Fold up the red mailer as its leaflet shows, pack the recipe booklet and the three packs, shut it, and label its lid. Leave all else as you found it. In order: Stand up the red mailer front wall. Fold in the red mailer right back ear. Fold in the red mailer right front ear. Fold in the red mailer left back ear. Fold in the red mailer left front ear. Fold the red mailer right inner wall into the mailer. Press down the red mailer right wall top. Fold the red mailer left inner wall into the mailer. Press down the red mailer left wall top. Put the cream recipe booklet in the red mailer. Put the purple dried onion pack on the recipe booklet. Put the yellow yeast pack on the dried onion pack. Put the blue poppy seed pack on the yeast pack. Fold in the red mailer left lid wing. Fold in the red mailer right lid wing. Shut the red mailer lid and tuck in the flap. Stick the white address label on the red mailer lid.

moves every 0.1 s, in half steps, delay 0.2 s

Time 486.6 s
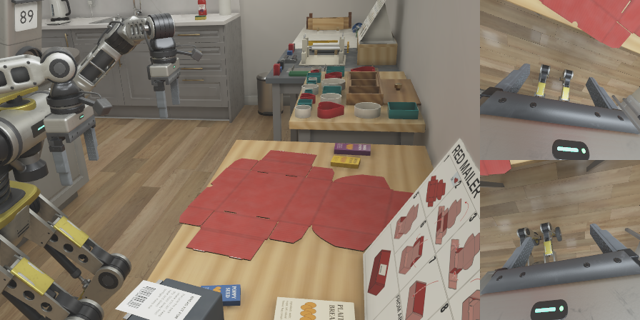C523 R413592466500600500485500401110e345545442 L449587548500600500486500401110e409545607

hold
R500496500 L500496500
R500484500e500484500 L500484500e500484500
R500466500e500466500 L500466500e500466500
R500454500e500456500 L500452500e500456500
R500450500e499454502 L500448500e499456497
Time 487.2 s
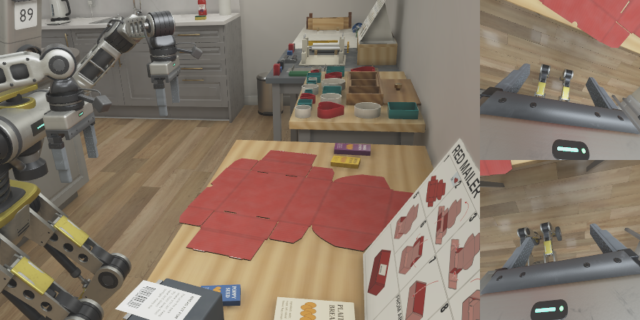C523 R413587466500600500485500401110e345541443 L449582548500600500486500401110e409541607

R500452500e499456502 L500452500e499456497
R500454500e500458500 L500456500e498458499
R500460500e500460500 L500460500e500460500
R500462500e500460500 L500460500e500460500
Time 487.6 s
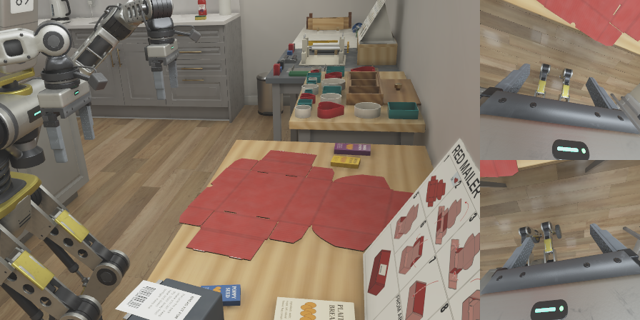C523 R413576466500600500486500401110e345532443 L449571548500600500486500401110e409532606

R500460500e500460500 L500460500e500460500
R500464500e501460498 L500464500e501460503
R500476500e500466496 L500476500e502464505
hold
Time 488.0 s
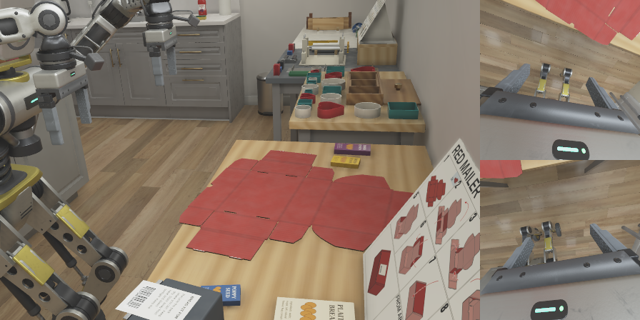C523 R413569466500600500486500401110e345523443 L449564548500600500486500401110e409523606

hold
hold
hold
hold
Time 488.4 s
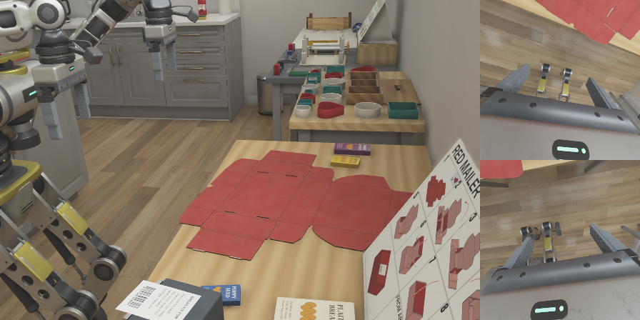C523 R413568466500600500485500401110e345521442 L449563548500600500486500401110e409521607

B501500501
B508500505
B519500511
B532501519
B543501526
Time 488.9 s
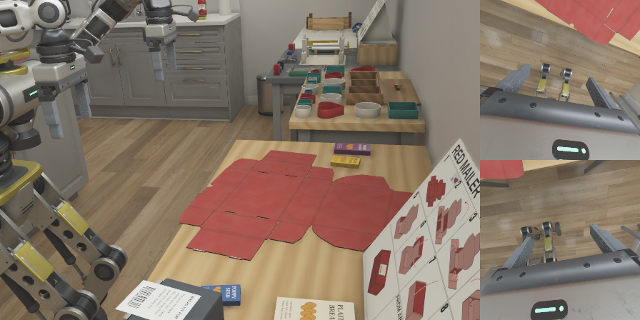C523 R415568466500600500486500401110e350521442 L450562548500600500487500401110e412521607

B552501531
B558502535
B563502537
R503500503 L501500503 B565502539
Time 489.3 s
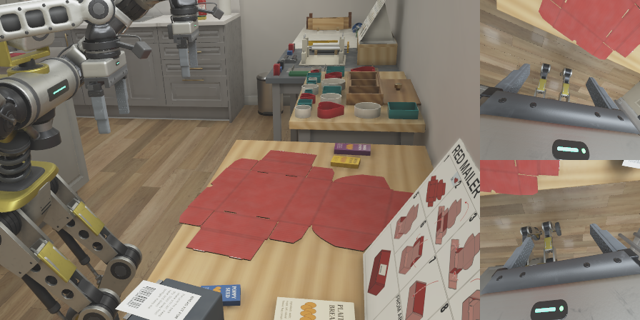C523 R442568471500600500495500400110e382521442 L470563556500600500495500400110e428521612

B564502539
B561502537
L497500501 B557502534
B549502530
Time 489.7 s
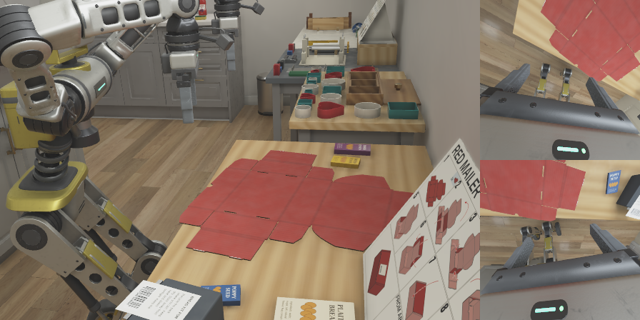C523 R484568484500600500508500400110e423521446 L500563571500600500508500400110e448521620

B540501524
R496498498 B529501518
R495498496 L497498497 B517500511
B506500502
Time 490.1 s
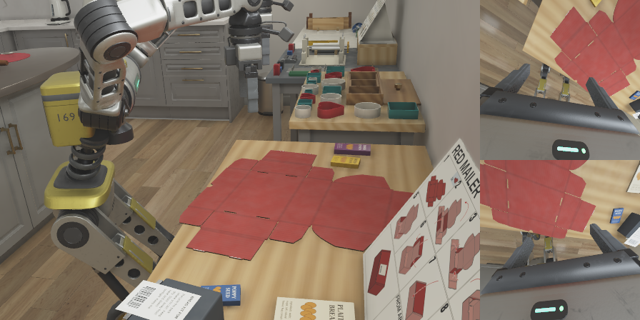C523 R505568493500600500515500401110e449521452 L515563582500600500515500401110e461521627

B500500489
B499500473
L501500498 B500500457
B501500444
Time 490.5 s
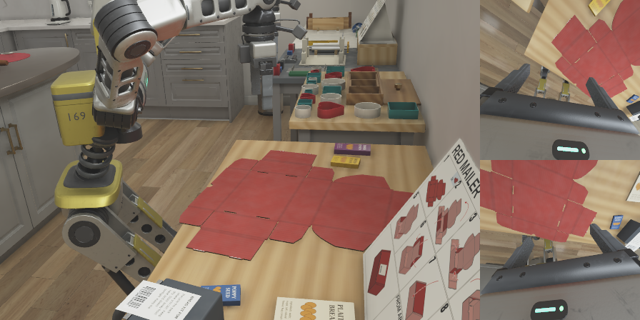C523 R505568491500600500512500401110e447521450 L518563579500600500512500401110e465521626

R499500497 B501500436
L501498498 B500500431
B500500431
B500500435
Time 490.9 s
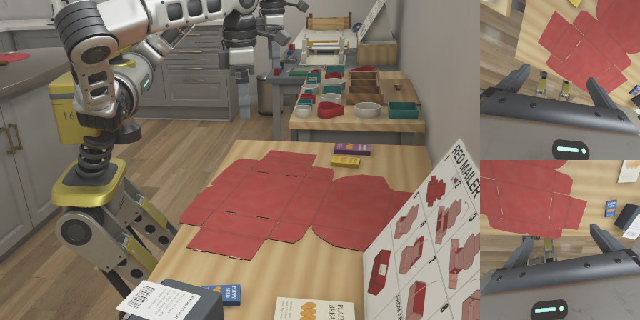C523 R494568475500600500496500400110e426521444 L521563560500600500496500400110e477521613

R500500500 B500500444
B500500456
L499500502 B500500471
R501500503 B500500487
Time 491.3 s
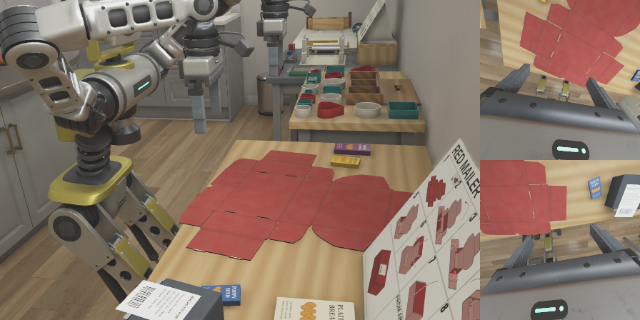C523 R476568459500600500477500403110e407521442 L519563537500600500477500403110e485521599

R503500503 L500500504
hold
L502500501
hold
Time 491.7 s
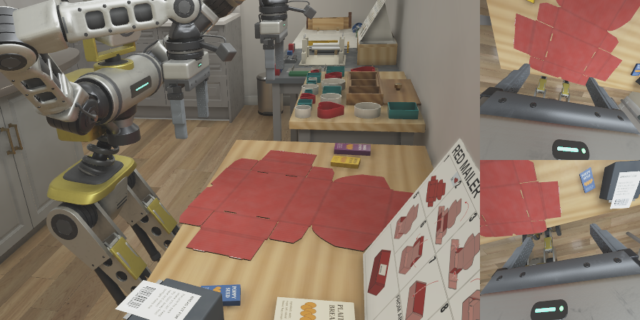C523 R474568458500600500474500403110e404521442 L519563535500600500475500403110e486521598

hold
hold
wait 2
R500502496503504497500
R498504488505512493500
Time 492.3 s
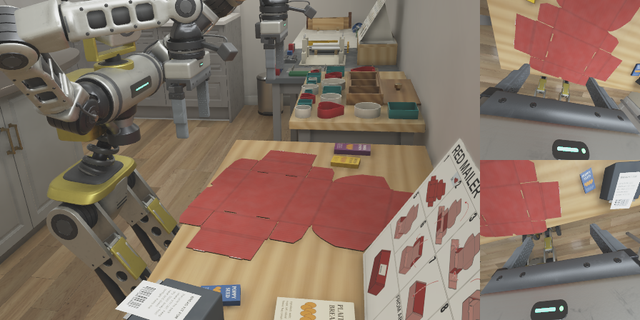C523 R474568458500600500474500403110e404521442 L519563535500600500475500403110e486521598

R499508482508518490500
R499510480511522489500e471518486
R499514476514526486500e466524484
R499518476518530483500e461534480
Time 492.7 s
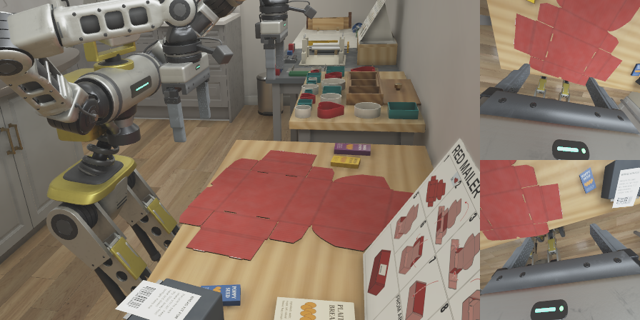C523 R474570455507600506463508407110e400525439 L519563535500600500475500403110e486521598

R501522477523534481500e459546474
R507526479527538481500e459556472
R511532483534540481500e462564471
R516534492538540481500e466574473
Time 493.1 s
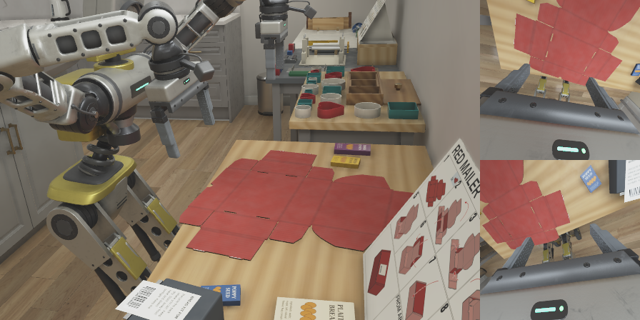C523 R475574450523596518444528422110e391534434 L519563535500600500475500403110e486521598

R523536503542540483500e472584473
R530538517545538484500e482592475
R538536529550536488500e494598478
R540534540552532494500e509596482
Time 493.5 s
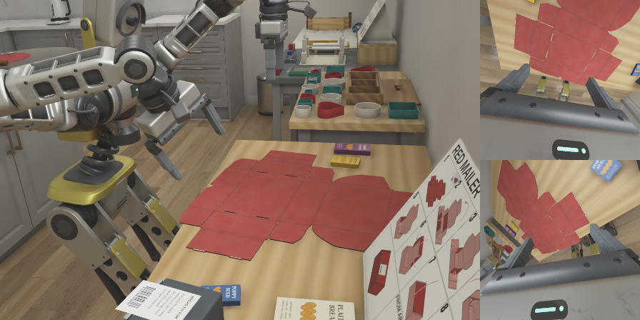C523 R479582450543582537431556455110e385552428 L519563535500600500475500403110e486521598

R539532546551526502500e522590488
R536530554546522510500e534580490
R532530554537518520500e544568494
R526528552531514526500e551550497
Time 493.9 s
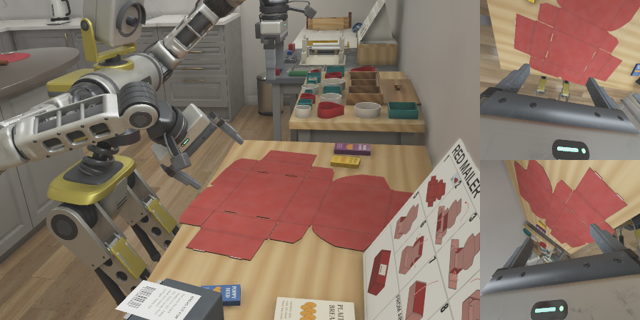C523 R487588458552567553426566490110e389572425 L519563535500600500474500403110e486520598

R522528550524510531500e555538499
R518526551517508533500e562528502
R518524551510506534500e566518503
R516522550503506534500e565512505
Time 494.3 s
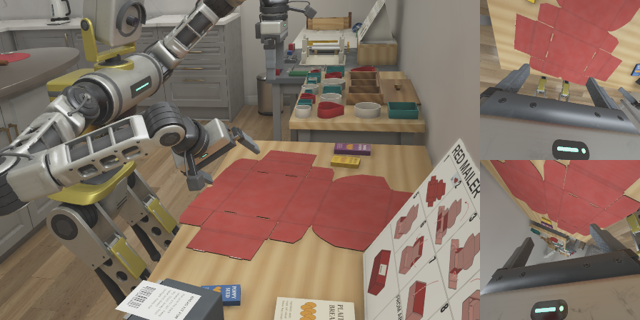C523 R493595470545565562414549511110e402581425 L519563535500600500475500403110e486521598

R514518549498508532500e564502507
R513516547494508530500e563494509
R513512542490508528500e563488511
R511510537487508527500e560480512
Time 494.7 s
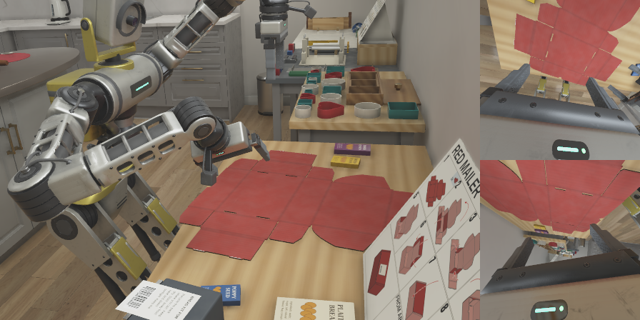C523 R496599481531573561405527516110e416582426 L519563535500600500475500403110e486521598

R509510530484510524500e552472511
R509506525482510518500e549474514
R508504518481510516500e542472513
R507502514482510512500e538468513
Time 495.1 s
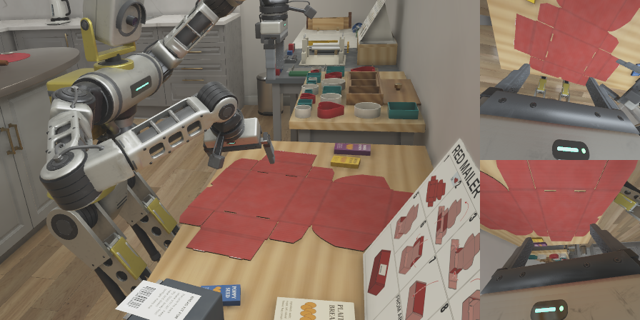C523 R499602489518585549403509521110e428577429 L519563535500600500474500403110e486521598

R505502509483510510500e531476513
R506500507485510509500e526478511
R503502503489508506500e518478508
R504500502490506504500
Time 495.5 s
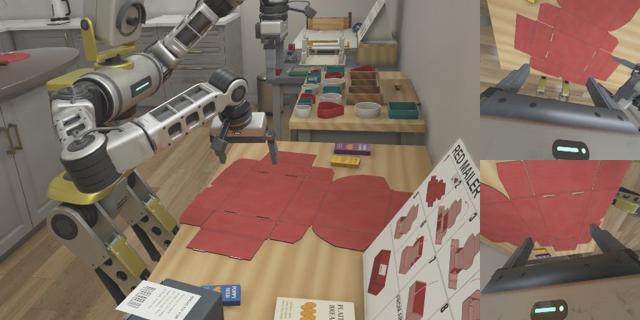C523 R500602491514591538404504527110e435571432 L519563535500600500475500403110e487520598

R502498501493504501500
hold
hold
R533536525502504501475 L474528505499482497488
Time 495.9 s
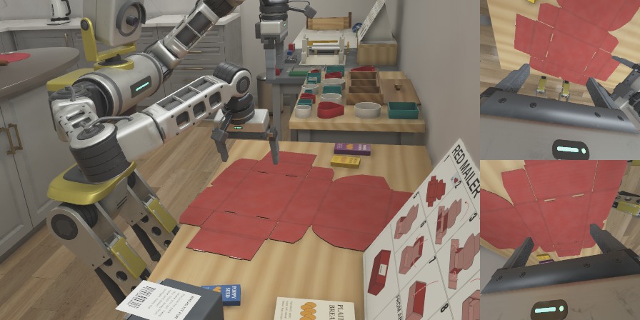C523 R500602491513594532405503531110e437569433 L519563535500600500475500403110e486521598

R564574550504508502460 L448556511498466495476
R576592562505508504460 L439566516496458494500
R574590557504508502473 L437566515496458494488
R559592546504508500500e547534543 L436566513498458495500e479480526
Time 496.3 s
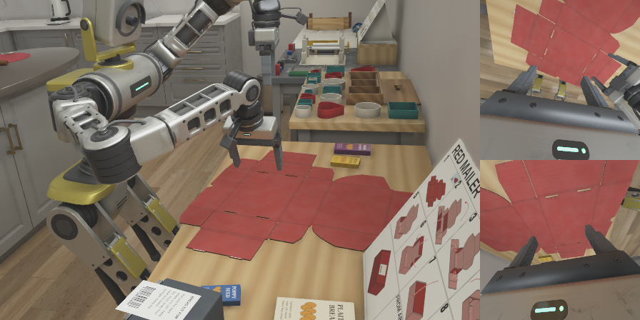C523 R509612498513594533406501534068e447574439 L512571536503600499491500400086e485518606

R543592533 L436566513498458495488e474476515
R524576516 L436564513496458494500e475478507
R510558508 L437564515496458494488e476478501
R501536503 L437564515497458497500e472478489
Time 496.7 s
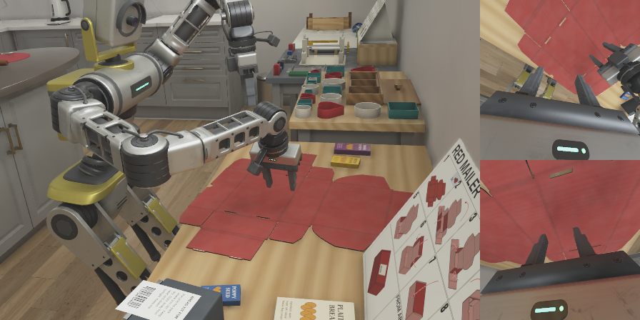C523 R521631506514593534408499538050e454581446 L498585539508600499522497402062e480514610

R500522500 L436564513497458497488e471476475
R501510498 L436566513496458494500e468474463
R498506499 L438566513496460494488e462474452
R490506502 L440566514498458495500e468484446
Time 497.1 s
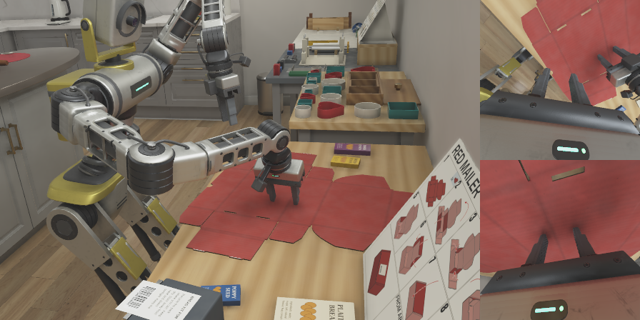C523 R521638507514593535408500538050e454584447 L485599542513599499551493414038e474508604

R477506508 L441566512498458495488e474494437
R461506516 L443570513498458495500e467496423
R447506524 L448572515498458495493e470506416
R441506523 L455572514499462493500e481518414
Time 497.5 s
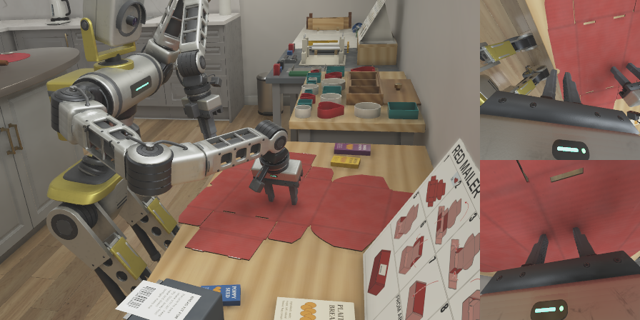C523 R518638508515593535408500539050e452584445 L472614545517598502574488433014e466506590

R443506524 L460568512500466496495e490528420
R453506520 L472552510501472498500e499528439
R466506514 L484536508501480498500e507524462
R482510508 L492518503e505514483
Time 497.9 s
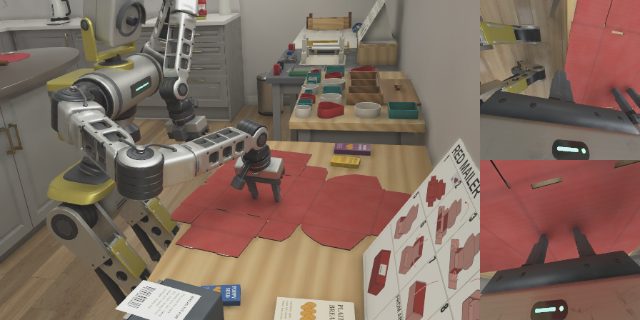C523 R507638513515593535408501539050e448584442 L462629548520598507588485456000e463511573

R492514503 L497506501500496500500e502504496
R495516502 Le502500501
hold
R495516502499500502500
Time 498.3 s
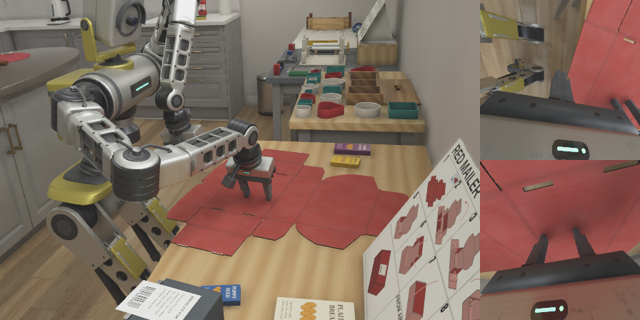C523 R505638514515593535408501539050e448584441 L461632549520598509591485462000e464513571

hold
hold
Le517506507
Le544518518
Le563530526
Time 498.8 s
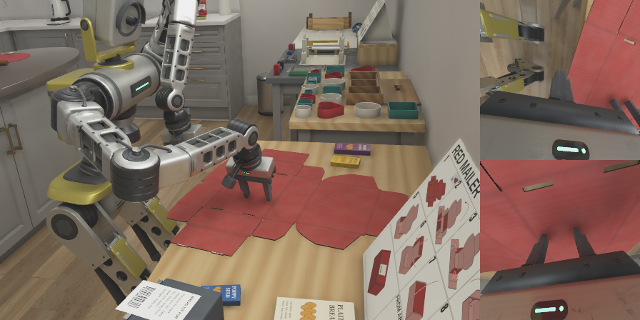C523 R505638514515592535408501539050e448584441 L461632549520598509591485462000e465513571

Le570540529
Le570546529
Le567552527
Le563558526
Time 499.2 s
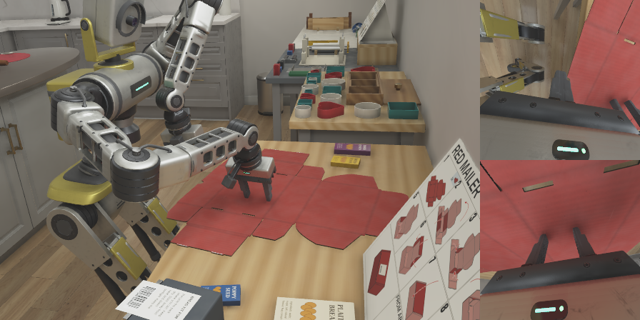C523 R505638514515593535408501539050e448584441 L461632549520598509591485462000e480521577

Le558564526
Le554568527
L500500500e548572526
Le542576524
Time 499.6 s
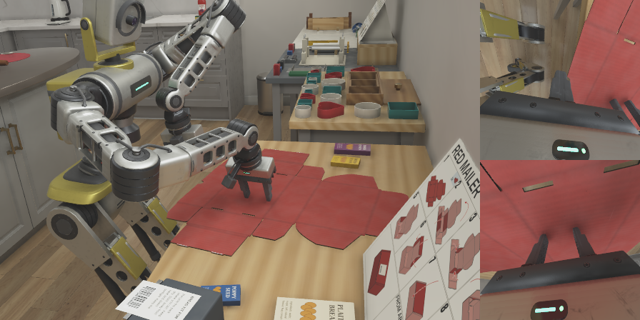C523 R505638514515593535408501539050e448584441 L461632549520598509591485462000e493535583

Le537580522
Le529582519
L502504501499502497500e522580515
L511532509497504486500e510560496
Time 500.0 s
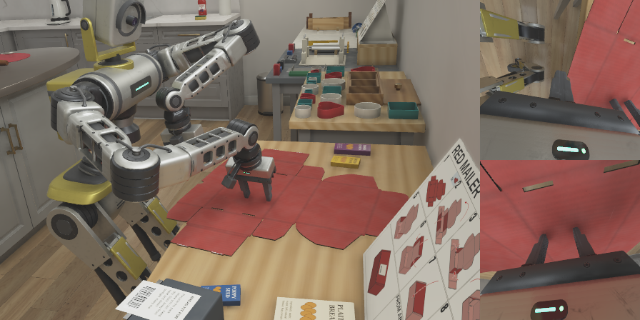C523 R505638514515593535408501539050e448584441 L461632549520598508591485462000e501552588

L520564519494506472500e498546469
L524564514494504467500e492532456
L527544503494502474500
L524516495495500485500
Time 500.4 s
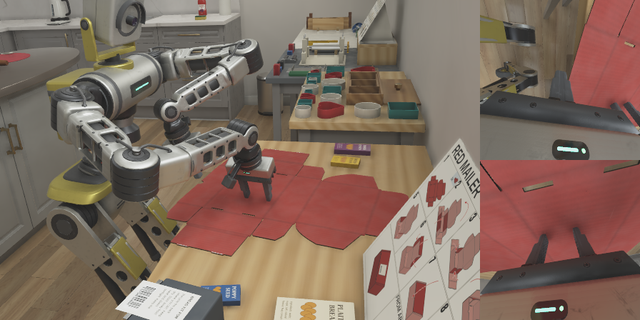C523 R505638514515593535408501539050e448584441 L464642552536593505586469460000e501563584

L515494495
L510474496
L509462495497502501500
L512452492491504505500
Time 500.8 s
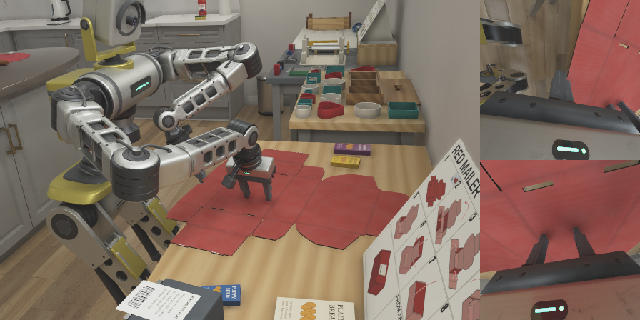C523 R505638514515593535408501539050e448584441 L468641551542591503584463460000e501562583

L519448486487506510500
L527446481482508517500
L539448475480510522500
L550454473475512529500
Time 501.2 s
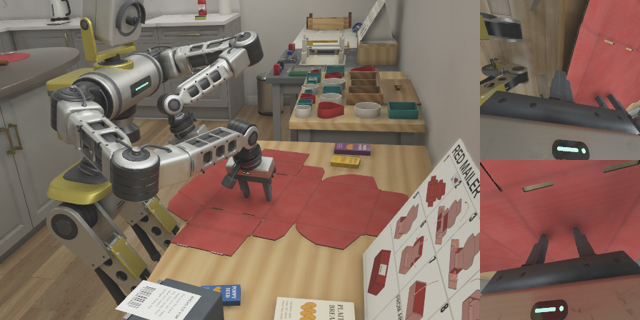C523 R505638514515593535408501539050e448584441 L471630549532594492586467460000e503555596

L559464472473512534500
L563476474474510537500
L558486474476508538500
L553496476477504536500
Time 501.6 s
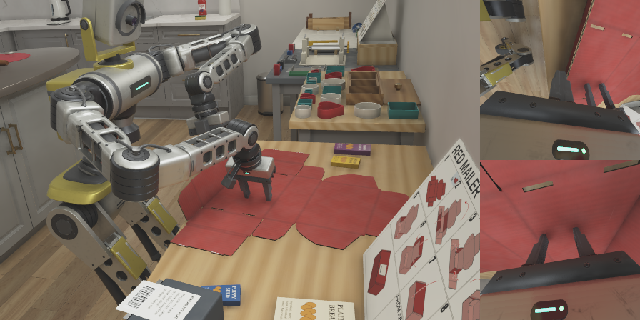C523 R505638514515592535408501539049e448584441 L482623543506596473589483458000e502556623

L550504478481502531500
L547512480486502523500
L543518481493500517500
L534518486496498509500
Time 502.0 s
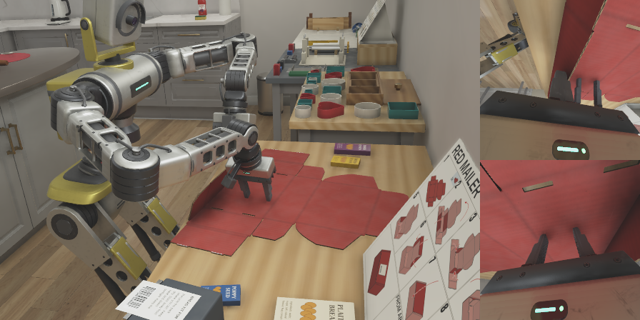C523 R505638514515593535408501539049e448584441 L490624540486592463590496457000e501565632

L524514488
L516506493
hold
hold
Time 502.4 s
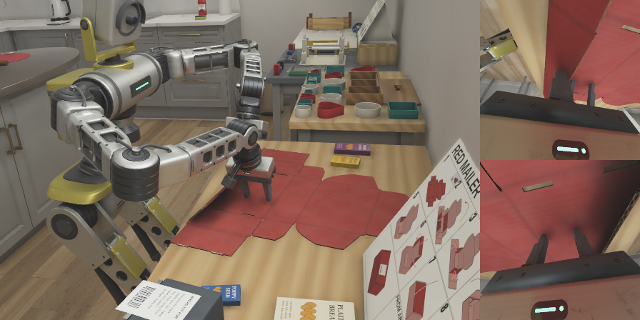C523 R505638514515592535408501539050e448584441 L494627538482591462590500457000e501568630

L508502497
hold
hold
hold
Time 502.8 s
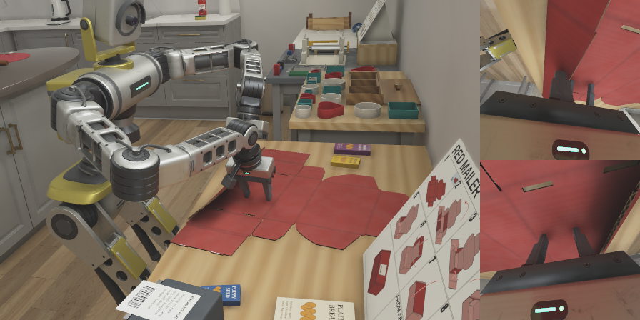C523 R505638514515593535408501539050e448584441 L494627538482591462590500457000e501568630

L505500498501500498500e501490498
L492486503512500488500
L471470512523500475500
L453466520529498467500
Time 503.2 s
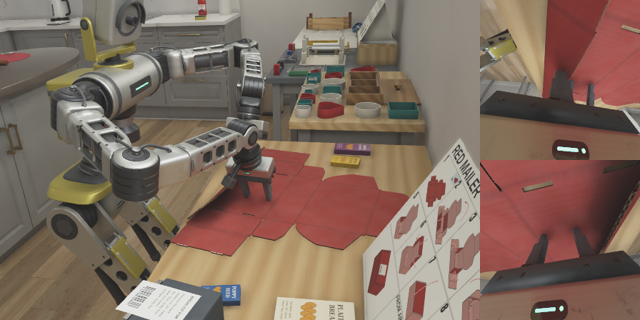C523 R505638514515593535408501539050e448584441 L493625539487594467590498457000e502565629

L442472526529496462500
L437472526526494457500
L437470522524492452540
L463480511521490455540e482428391
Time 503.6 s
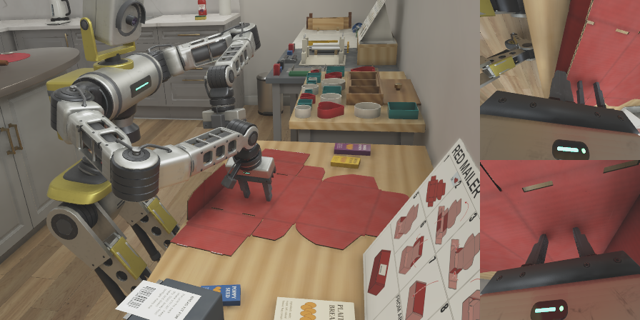C523 R505638514515593535408500539050e448584441 L480618544517598487588479458003e502549617

L495496502517490464532e479452405
L507502499511492479500
hold
hold
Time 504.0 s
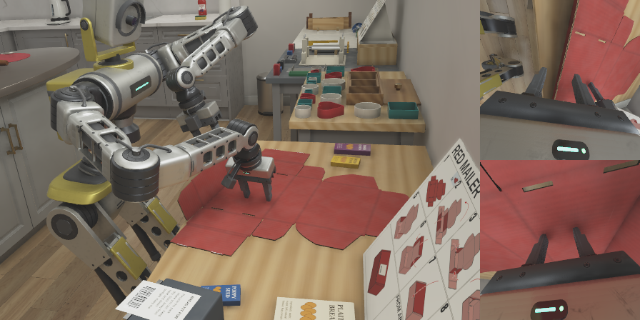C523 R505638514515592535408500539050e448584441 L478617545539592498584464460051e498539598

hold
hold
R493496495503500497500 L510528496500502500497
R492476482509500493494 L521554491500502500490
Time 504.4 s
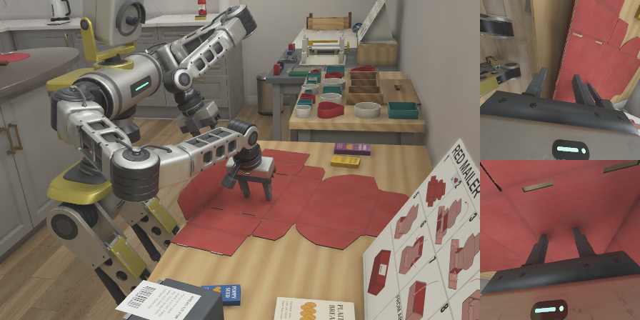C523 R505638514515593535408501539050e448584441 L478617545539592499584464461051e498538597

R505450450519500486500 L522564489
R517440423522500483488 L519558491500500500460
R527448403525502480500 L511536494
R534460397527502481489
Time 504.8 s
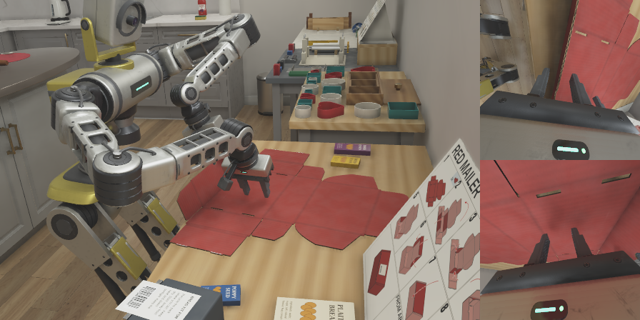C523 R506628501525585547408505540032e437582434 L483630542539592499584464460003e501546594

R537470394527502481500 L502506501
R542480394526500478490
R546496394526498474500
R550508395527498472490 L502504501501500503500
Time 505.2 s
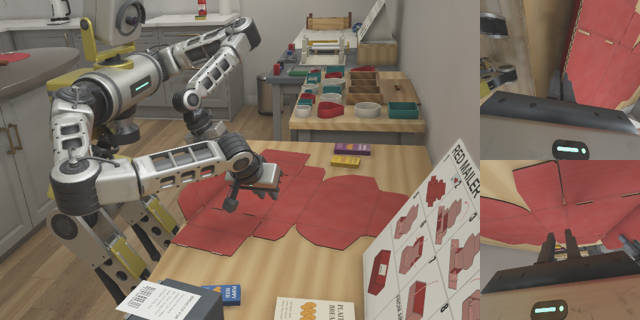C523 R513622481535571561410509542011e424583429 L483630542539592499584463460003e501547594

R548520405526498474500 L503492499502500505500
R548526416523496475500 L504478500504500506500
R535520441517498481500 L508446497506500511500
R515510474 L513410495508500518500
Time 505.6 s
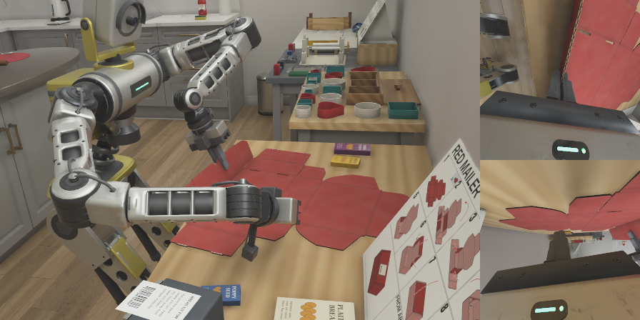C523 R523625460546550573412518543000e427591432 L483628542537593500585466460003e501546595

L521384491512500524500
L527374487513500527500
L535372482514500529500
L543372479514500529500
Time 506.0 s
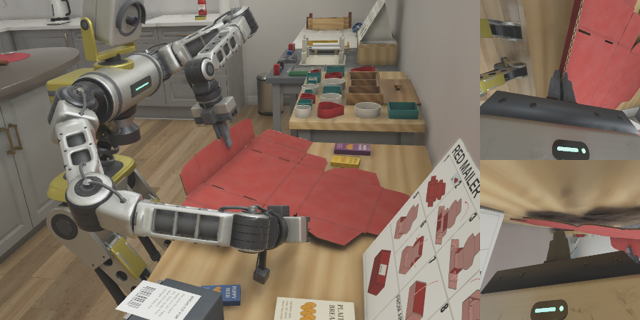C523 R525626457548546575412521543000e429593433 L487605540520598508589485457003e498538603

L546384478513500527500
L543402479512500522500e477466460
R505500526513502499500 L532434485507500514500e474464468
R513498564535506499500 L514472493
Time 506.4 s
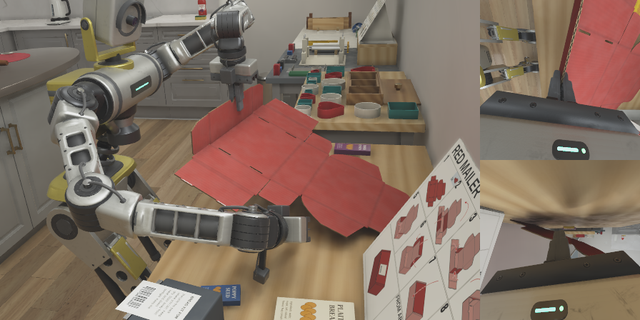C523 R525627457548546575412521543000e429593433 L496580536500599517590508457003e495532598

R519496590551510502500 L504496500
R521496595554512501500
R515498569540510502500 L487528505499498493500
R507500531519504501500 L466570514493498484500
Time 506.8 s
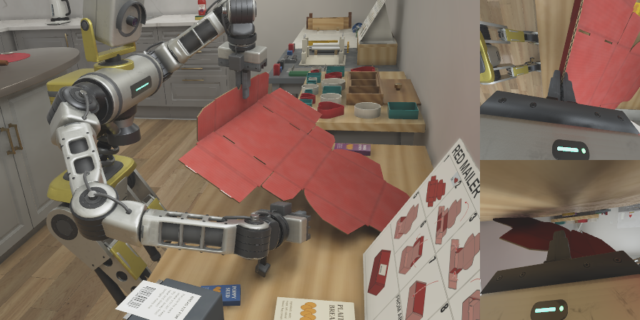C523 R528626474553521582415505553000e429602437 L498577535498598518590510457003e493530597

L453604524488500471500
L451620525482500460500e511514535
L452626521479500457500
L457626519481502457500
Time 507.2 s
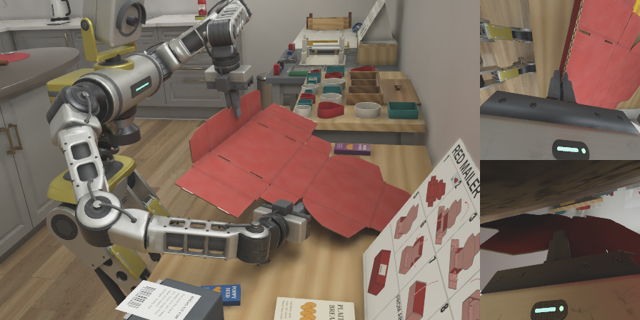C523 R529626478554514583416500555000e429605439 L489600540523597507589482459003e495532604

L465618516483502458500
L473606513484502461500
L482586508485502468500
L488564504489502478538
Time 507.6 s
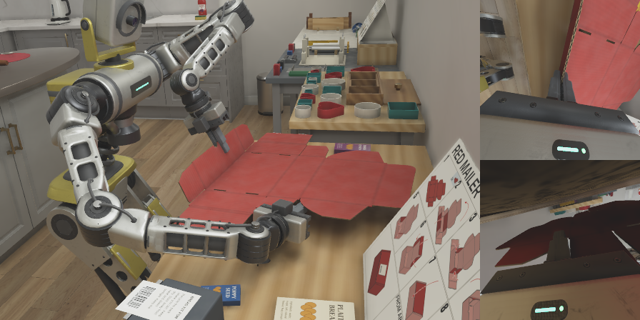C523 R529626478554514583416500555000e429605439 L482625543551586494579450463003e496536592

L495538502495502487500
L497516501
hold
R500500500
